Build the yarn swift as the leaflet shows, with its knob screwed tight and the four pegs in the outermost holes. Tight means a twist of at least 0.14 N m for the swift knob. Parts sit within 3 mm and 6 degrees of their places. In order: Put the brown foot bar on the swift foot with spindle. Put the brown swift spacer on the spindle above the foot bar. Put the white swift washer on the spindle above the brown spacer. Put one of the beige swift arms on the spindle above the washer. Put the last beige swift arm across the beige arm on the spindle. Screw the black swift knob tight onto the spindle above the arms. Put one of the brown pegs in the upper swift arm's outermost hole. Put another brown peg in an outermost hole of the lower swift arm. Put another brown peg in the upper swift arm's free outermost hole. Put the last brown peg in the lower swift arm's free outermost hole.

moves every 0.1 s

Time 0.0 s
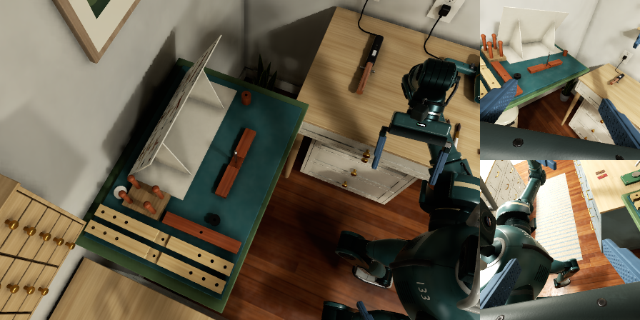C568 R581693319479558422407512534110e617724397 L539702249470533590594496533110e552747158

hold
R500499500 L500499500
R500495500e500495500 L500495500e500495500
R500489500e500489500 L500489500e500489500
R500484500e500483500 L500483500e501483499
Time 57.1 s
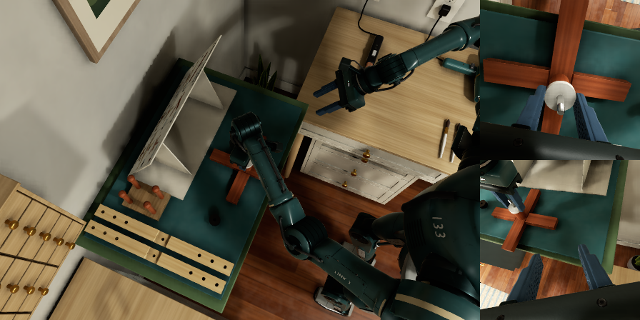C568 R545732387429570496494500600048e653693420 L495759354500600500456500410038e530722290

L500505500500500499500
L500500500500500500500
hold
L500500500500500500500
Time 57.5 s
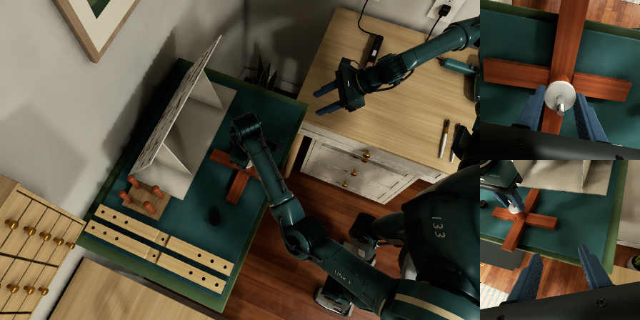C568 R545732387429570496494500600048e653693420 L495759354500600500456500410038e530722290

hold
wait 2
L500500500500500500514
hold
hold
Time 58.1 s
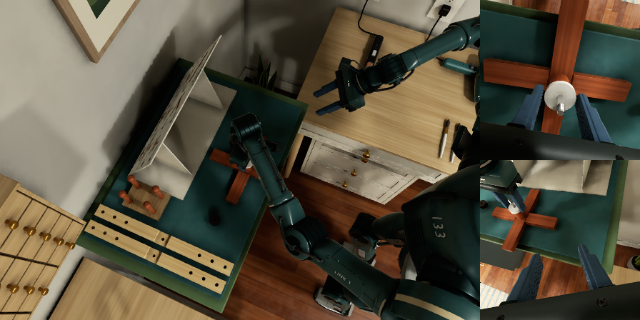C568 R545732387429570496494500600048e653693420 L495759354500600500456500410049e530722290

hold
L500496500
L500486500
L499474500500504501489
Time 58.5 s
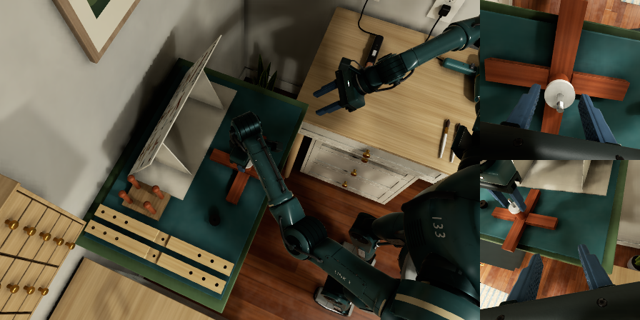C568 R545732387429570496494500600048e653693420 L495756354500600500456500410052e530721291

L495465498498517504500
L491465495497530507500
L489472494496539510500
L488482494495543511500
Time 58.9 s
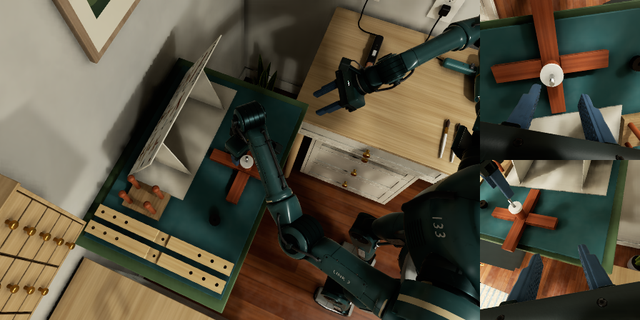C568 R545732387429570496494500600048e653693420 L492743352489599498426491433047e526716289

L487487495494544511500
L486488494494546511500
L486490492494545511500
L484493489493545512500
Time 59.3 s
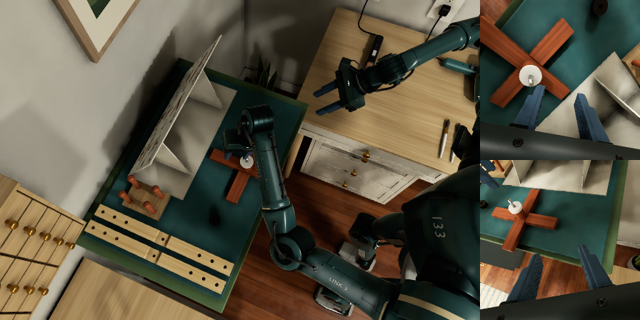C568 R545732387429570496494500600048e653693420 L487738350472596502404472492041e521715282

L481496484491545512500
L478500479489544512500
L474504473487543513500
L470507467486543514500
